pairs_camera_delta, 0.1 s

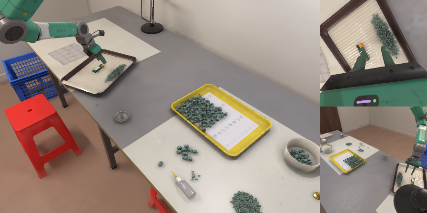R -321 -255 1261, 28 48 83, 72 47 -51, 42. Camera 777, -1 -72 -69

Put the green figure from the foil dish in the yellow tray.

position x=+45 y=+19 z=-28 rotation rx=+0.3 ry=+12.6 rz=+12.1 grip=-3
